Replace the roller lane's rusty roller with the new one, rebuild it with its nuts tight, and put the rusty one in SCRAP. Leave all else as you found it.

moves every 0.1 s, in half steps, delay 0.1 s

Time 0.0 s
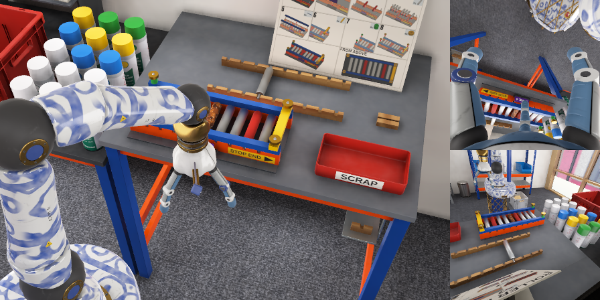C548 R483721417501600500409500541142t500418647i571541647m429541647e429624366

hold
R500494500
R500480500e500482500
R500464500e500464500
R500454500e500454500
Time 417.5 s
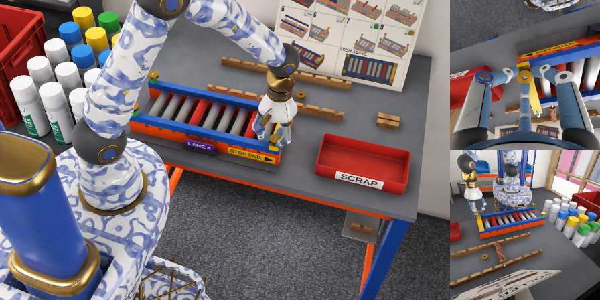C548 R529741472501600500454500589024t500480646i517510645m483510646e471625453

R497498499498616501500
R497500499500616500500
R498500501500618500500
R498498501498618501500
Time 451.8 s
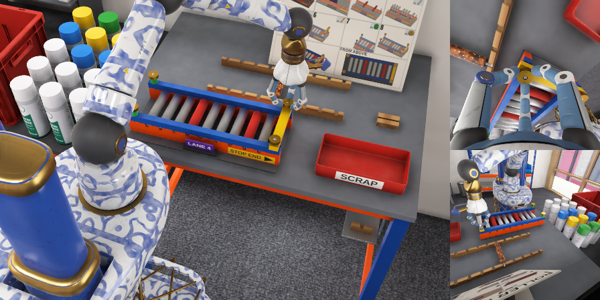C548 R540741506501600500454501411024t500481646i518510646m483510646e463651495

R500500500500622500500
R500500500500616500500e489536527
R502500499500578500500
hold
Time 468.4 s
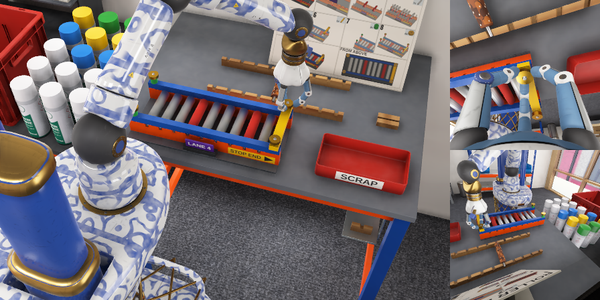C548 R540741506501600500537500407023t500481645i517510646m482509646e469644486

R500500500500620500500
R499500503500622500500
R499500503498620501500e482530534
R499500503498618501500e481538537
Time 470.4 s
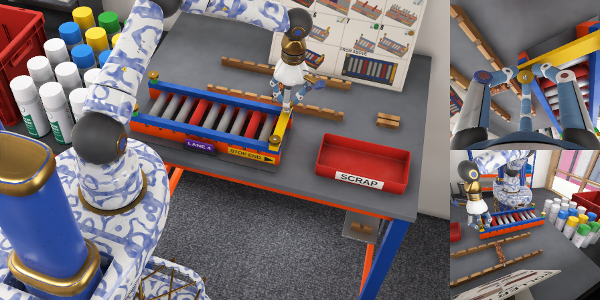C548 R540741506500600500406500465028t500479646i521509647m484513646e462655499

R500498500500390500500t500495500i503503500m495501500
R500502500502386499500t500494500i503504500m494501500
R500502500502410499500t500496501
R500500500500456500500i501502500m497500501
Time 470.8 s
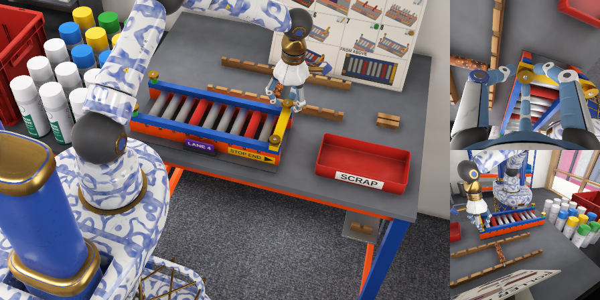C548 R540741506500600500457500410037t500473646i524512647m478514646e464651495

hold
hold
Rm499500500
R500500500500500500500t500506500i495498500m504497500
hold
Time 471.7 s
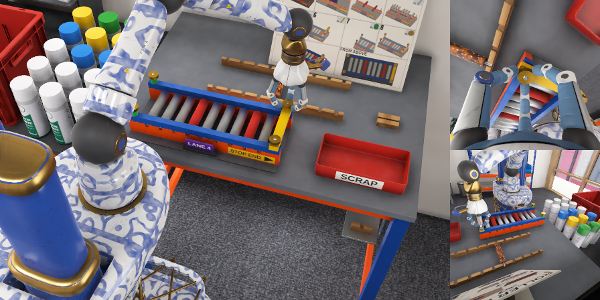C548 R540741506500600500468500405028t500479647i520511647m481511647e464650494

Rt500512494i485491492m514492492
hold
R499498498500516500500i486492493m514492493
R499498498500542500500t500511495i485492493m514492493
R500498500500562500500
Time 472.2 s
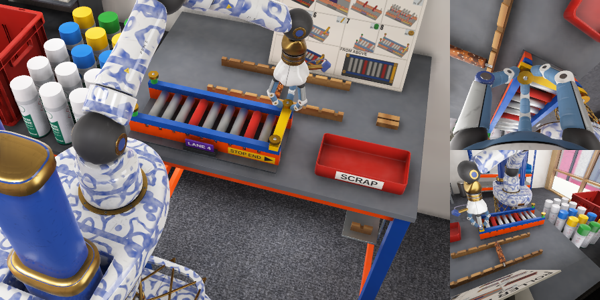C548 R540741506500600500460500408023t500481646i519509646m483510646e464650494

R500498500500568500500t500512495i482495492m514489492
R500498500500572500500t500514494i478496490m514486491e490520517
R499498498500578500500t500514493i476497489m514483490
R500498500500578500500m513482490
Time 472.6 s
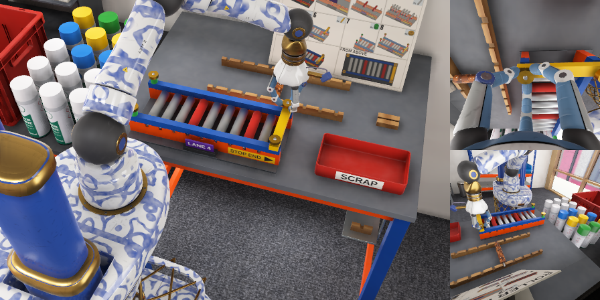C548 R540741506500600500420500440023t500482646i520506646m486514646e463653497

R500498500500570500500m511481490
R500498500500548500500m510480490
R499500498500524500500
R501500497i476497489m510480490
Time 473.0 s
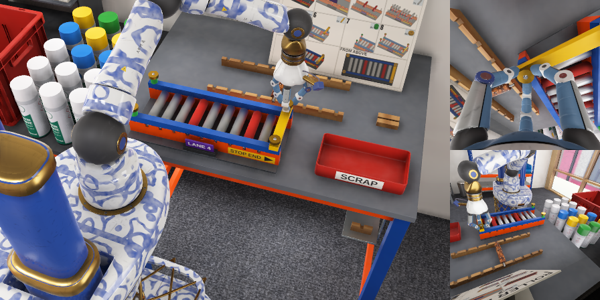C548 R540741506501600500403501477022t500481646i520508646m485509645e461656499

Rm513488492
hold
R499498498498498501500t500508497i488497495m507495496
R499500498498492501500t500499500i500499500m501500500
R498500497500488500500i501500500m499500500
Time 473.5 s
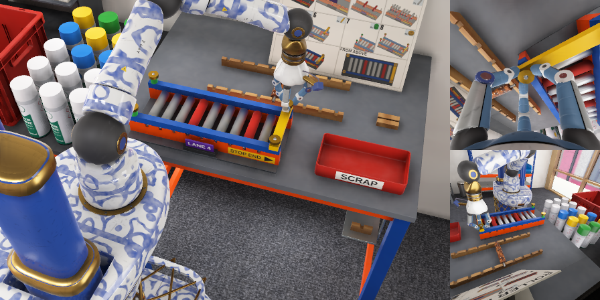C548 R540741506500600500402500478023t500481646i520508646m483506645e462656499

R499500496500486500500t500498500i501501500m499501500
R499500498500490500500t500499500m499501500
R500500500500494500500t500498500i502502500m498502500
Rt500494500i503504500m495505500
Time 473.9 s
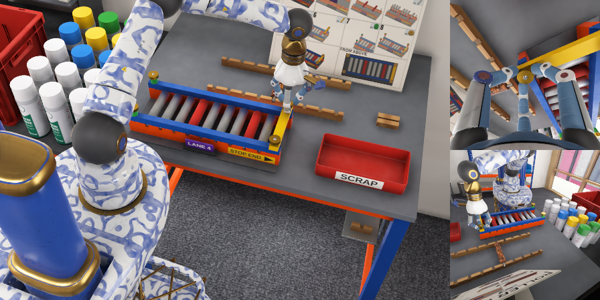C548 R540741506500600500405500470028t500478646i521508646m481507646e462656499

Rt500494500i503504500m495505501
Ri502504500m497504501
R500498500t500499500
R500484500t500498500i502503500m498503500
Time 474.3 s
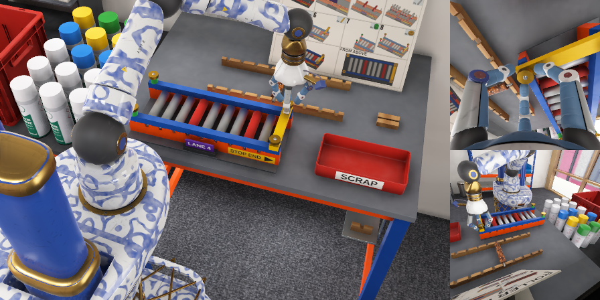C548 R540741506500600500405500469038t500472647i524512646m476512646e462656499

R500464500
R499458503500496500500m498502500
R500466510500488500500
R501480523500466500500
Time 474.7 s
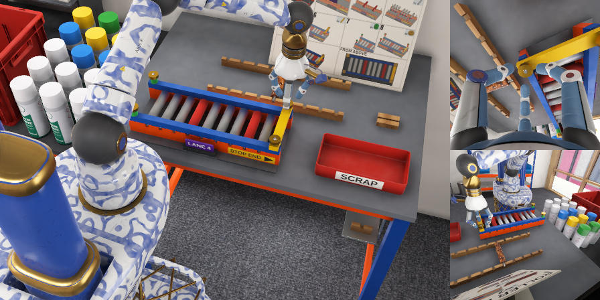C548 R540737506501600500405501469043t500471647i526515646m475515646e461653498

R500492536500438500500
R500506546500418500500e510506500
R501514552500406500500e512512504
R500518553500404500500
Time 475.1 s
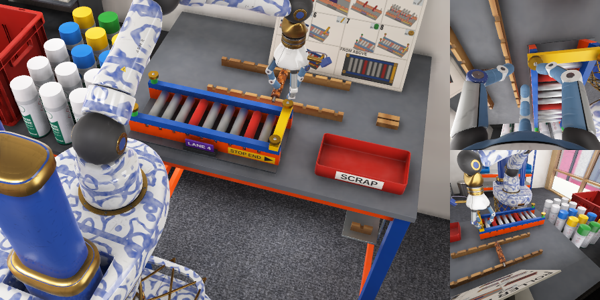C548 R540734513501600500426500433044t500470647i526515646m474515646e462652497

R500520550501402502500
R500522550503404501500
R501524552503402501500
R499524552502402499500
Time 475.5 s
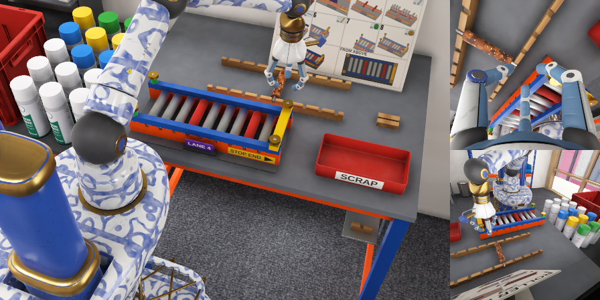C548 R540737523500600499479499402044t500470647i526515646m474515646e466655497

R500522550502404499500
R500524550501404502500
R501528548501402502500
R501530545503404501500e518534505
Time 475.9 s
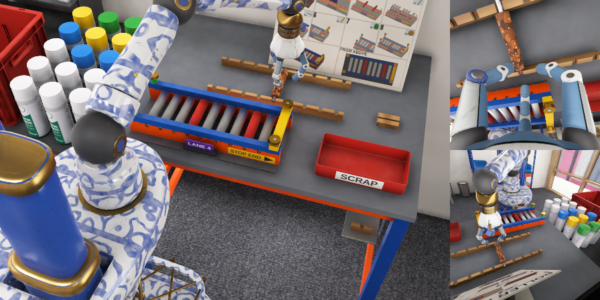C548 R540743535500600499557499418044t500470647i526515646m474515646e470660497

R501530540503410501500
R500528529502434499500
R500520514502466499500
R499510506
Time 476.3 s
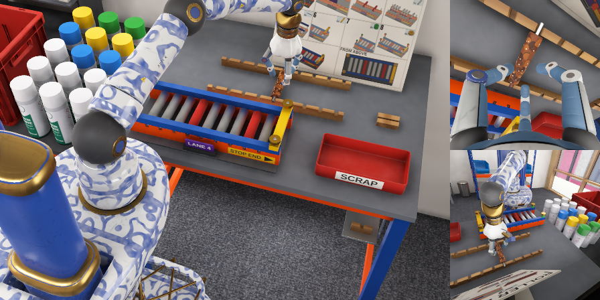C548 R540750543500600499594499466044t500470647i526515646m474515646e474668498

hold
R500500500500500500500
hold
hold
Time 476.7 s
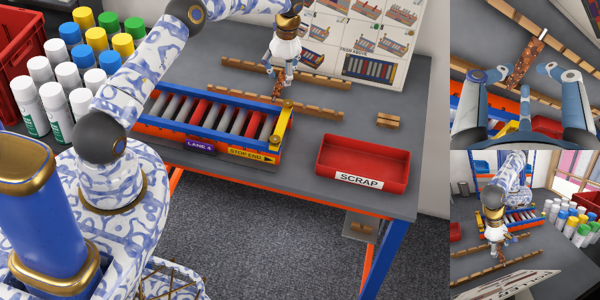C548 R540751544501600500596499471044t500470647i526515646m474515646e475668499

R500516500
R501532502
R501532502
R500520500
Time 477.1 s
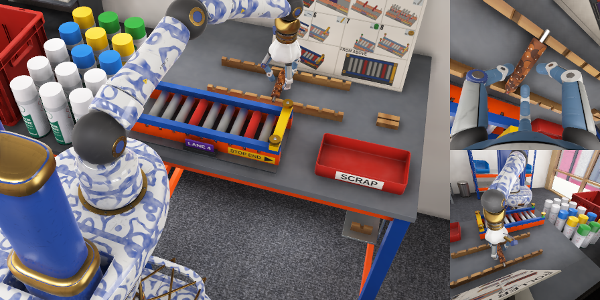C548 R540754544501600500596499471044t500470647i526515646m474515646e475670499

R502514499
R502512499
R500508500
hold
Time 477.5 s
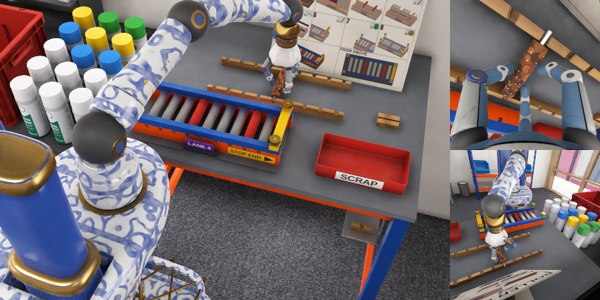C548 R540758544501600500596499471044t500470647i526515646m474515646e476672499

hold
hold
Rt500518500i492495500m508495500
hold
Rt500517499i493496500m506496500
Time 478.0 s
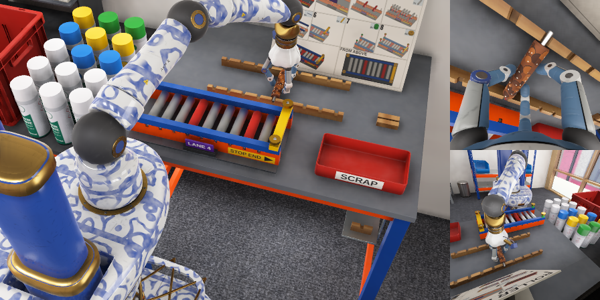C548 R540758545501600500596499471039t500474647i525514646m476514646e476672500

Rt500525494i491492499m508493499
Rt500532489i488488497m510489497
Rt500536483i486484495m513485495
Rt500542474i486479491m514481492
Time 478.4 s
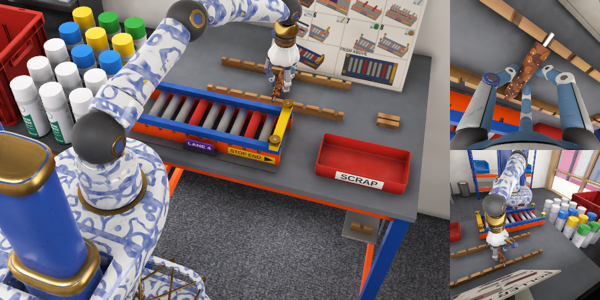C548 R539758545500600500596500471031t500480652i519516649m480516649e475672500

Rt500542472i486475488m514477489
Rt500541472i490473488m514474487
hold
hold
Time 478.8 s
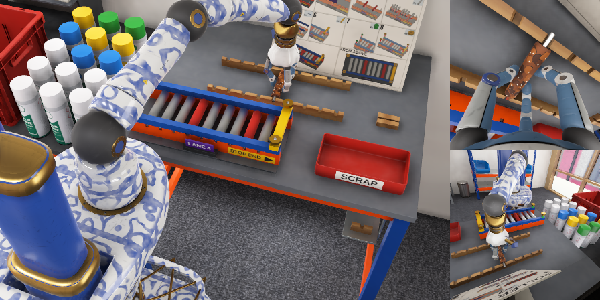C548 R539758545500600500596500471029t500481651i518515648m481515648e475672500

hold
R505490497
R505474497
R507452496
R504436495500502500500t500511494i499494498m500494498
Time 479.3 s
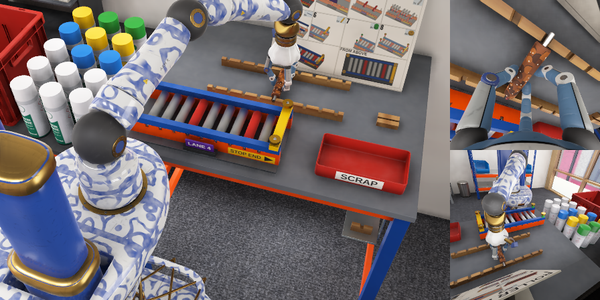C548 R540756545500600500596499471029t500480651i519515648m482515648e475671499

R505426489500514500500t500517489i498490496m500490497
R509424482500528500500t500523484i497486495m500485496
R515432473500532500500t500530480i496482494m501481495
R518444466500532500500t500535477i495478493m503477494
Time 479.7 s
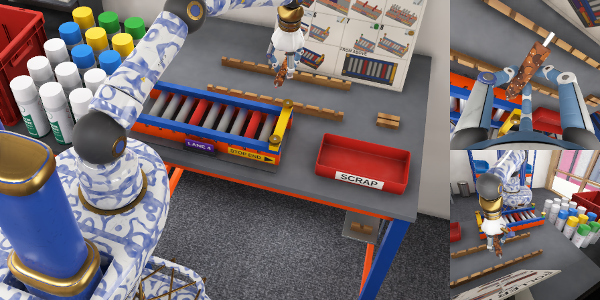C548 R541741542501600500592499462031t500480648i519516647m481516647e475664497

R523460455498530501500t500537477i494473492m504472492
R529470447498532501500
R537482437500534500500
R542492423500540500500
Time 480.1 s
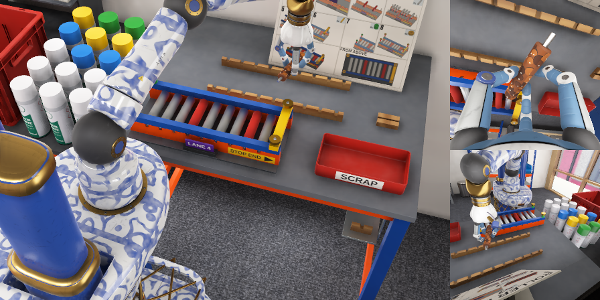C548 R546732533500600500581500441030t500480648i519515647m480515647e476659493

R548496410500546500500
R553498404500550500500e523496477
R555498400500550500500
R554500401497550499500
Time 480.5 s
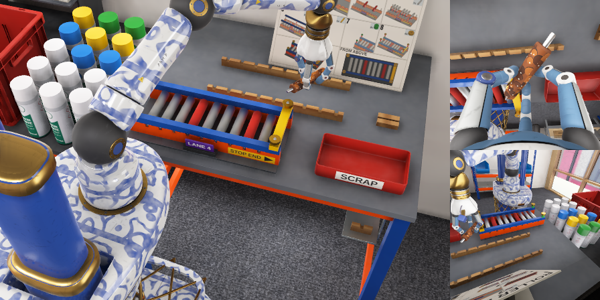C548 R556731515500600501557500418030t500480648i519515647m480514647e480656488

R554498398497552499500
R554498401500552500500
R554498401500550500500
R553502404499548498500
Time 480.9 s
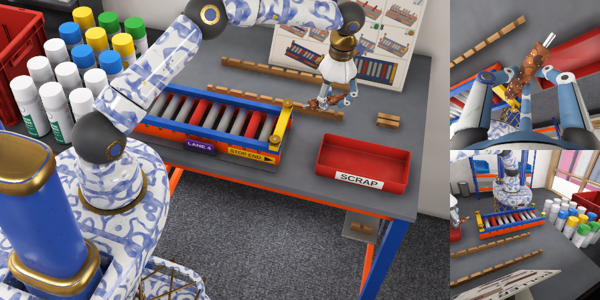C548 R567731497500600500528500404030t500480648i519515647m480514647e489658481

R548508414499544498500
R540514427499540498500
R532526440500534500500
R525538454500530500500
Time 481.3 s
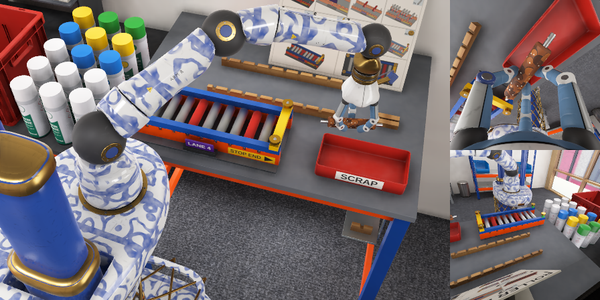C548 R579733476500600500490500401030t500480648i519515647m480514647e498662472

R517546472499522498500
R510546483499516498500
R503534491
R502520496
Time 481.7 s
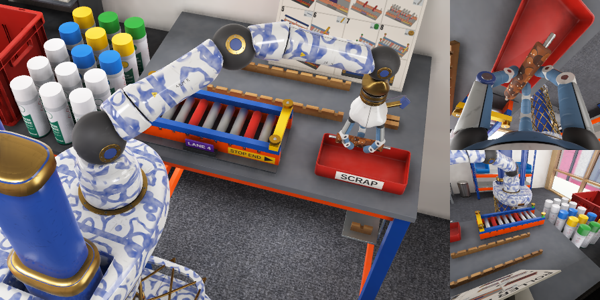C548 R583742469500600499472499404030t500480648i519515647m480514647e502668469

R498508501
hold
R500498500502500499500
hold
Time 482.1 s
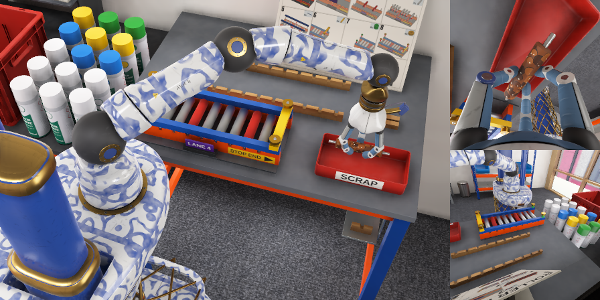C548 R583745468500600499472499404030t500480648i519515647m480514647e502669469

hold
hold
R504512492
R507526486500502500500
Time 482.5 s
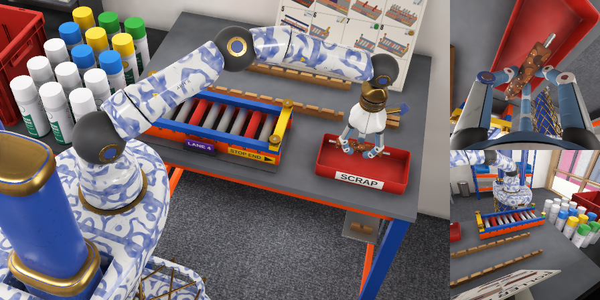C548 R583745468501600500471500404030t500480648i519515647m480514647e502669469

R507534486
R504534492
R502538496
R502542499
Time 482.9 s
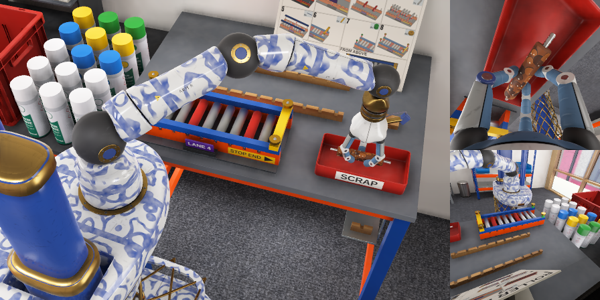C548 R585751466500600500471500404030t500480648i519515647m480514647e504672468

R500530500
R498518501
R498512501
R500510500
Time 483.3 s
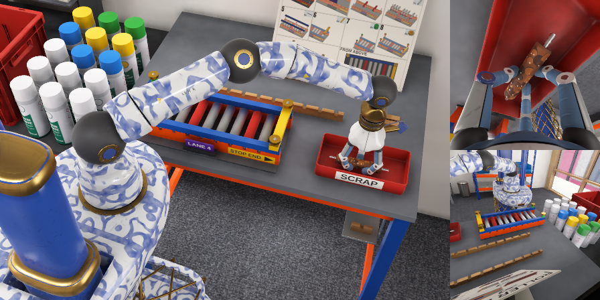C548 R585758466500600500471500404030t500480648i519515647m480514647e505676468

hold
R500500500
hold
hold
R499500498t500505500i500497500m501498500
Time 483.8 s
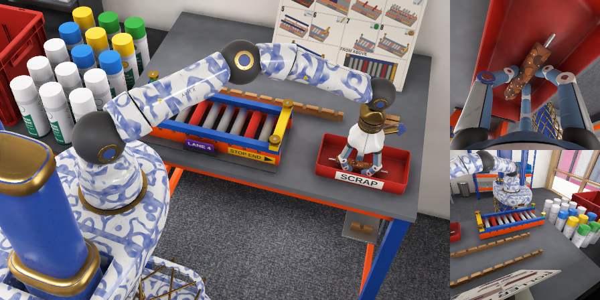C548 R585760466501600500471500404030t500480648i519515647m480514647e506677468

Rt500501500i499500500m501500500
Rt500500499i501500500m499500500
Rt500500499i502500500m498500500
Rt500499499i503500500m497500500
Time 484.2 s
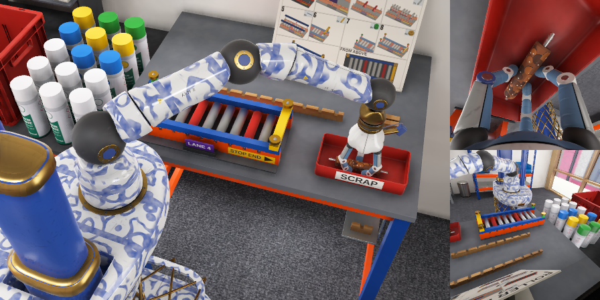C548 R585760465501600500471500404033t500477649i519517648m480516648e505676468

Rt500498499i503500500m496500500
Rt500491498i508502499m491502499
Rt500490499i511502499m490503499
Rt500494499i507500499m494501499
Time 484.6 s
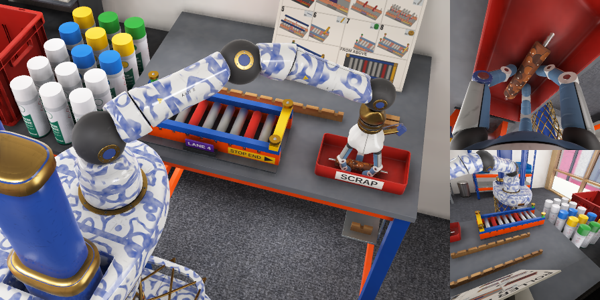C548 R585760465501600500471500404040t500474647i523517647m476516647e505676468

Ri502499500m499499500
R500494500i499498500m502498500
R500482500e498498504
R500468500i499499500
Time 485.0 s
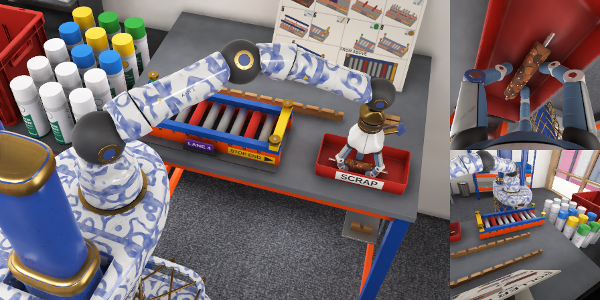C548 R585760465501600500471500404051t500468646i529517647m471517647e505676468

R500456500
R500460500
hold
hold
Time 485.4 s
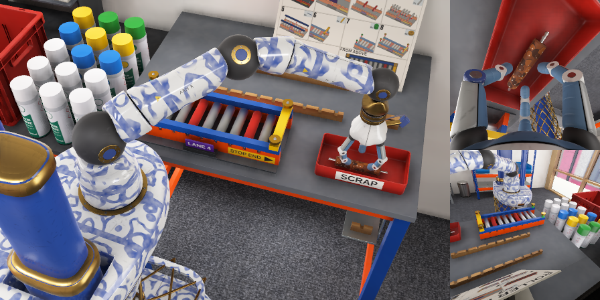C548 R585752465501600500471500404049t500468646i528516647m472516647e504673468

hold
hold
R500476500t500497500i502501500m497501500
R500450500t500491500i507504500m493504500
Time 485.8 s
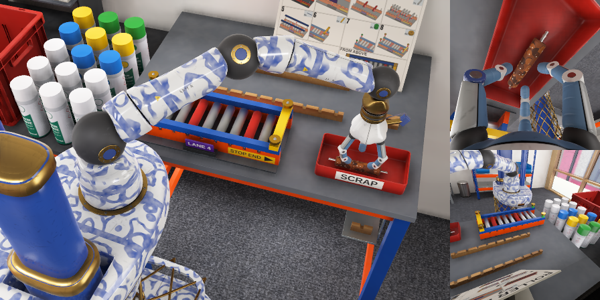C548 R584751466500600500471500404049t500468646i528516647m472516647e504673468

R499428498t500486500i512507500m488507500
R497420499t500484500i515509500m486509500
R494424499t500483500i516509500m484509500
R489432498
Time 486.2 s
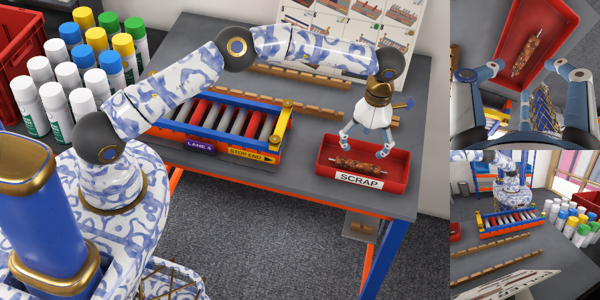C548 R584736465501600500471500404081t500451647i542524647m459524647e503667467

R483438497
R478442496
R469450494
R464456493
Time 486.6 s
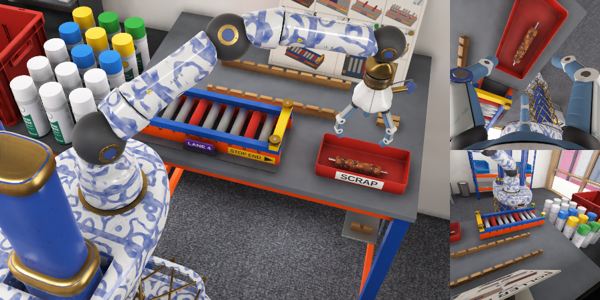C548 R580723465501600500471500404099t500442647i550529647m450529647e499659467

R456462491
R450466490e456456520
R436464488
R428464486
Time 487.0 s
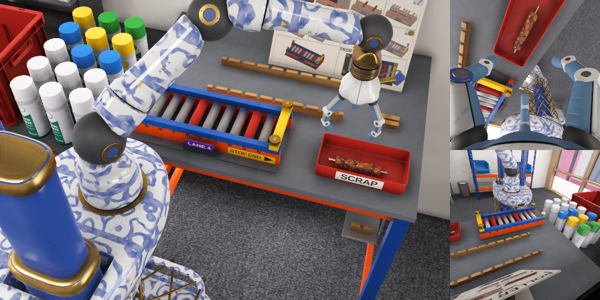C548 R571715462501600500470501404099t500442647i550529647m450529647e490649470

R432468485
R449476489
R472488495
hold
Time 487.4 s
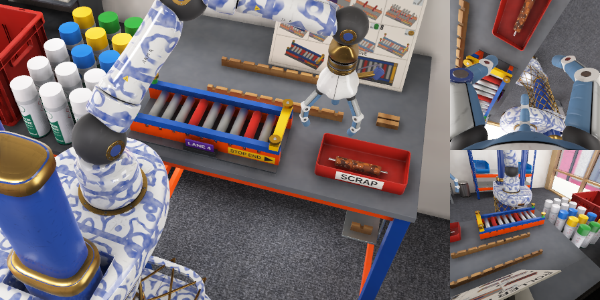C548 R558709460501600501470501404099t500442647i550529647m450529647e478638471

R500500500
hold
hold
hold
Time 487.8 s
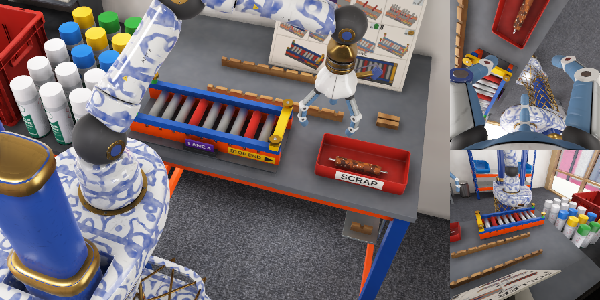C548 R558709459501600500470500404099t500442647i550529647m450529647e477637471

hold
hold
hold
hold
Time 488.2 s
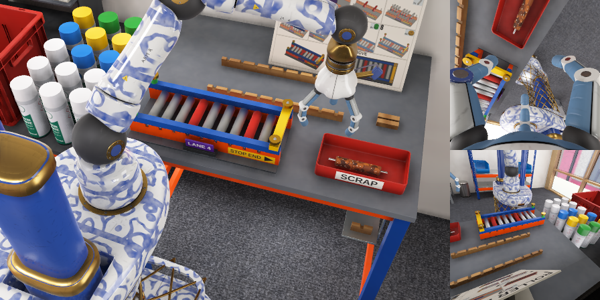C548 R558709459501600500470500404099t500442647i550529647m450529647e477637471

hold
hold
hold
hold
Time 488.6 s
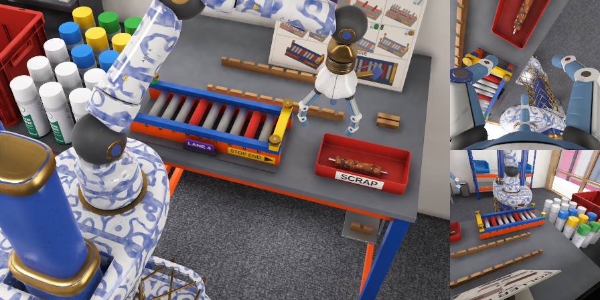C548 R558709459501600500470500404099t500442647i550529647m450529647e477637471

done
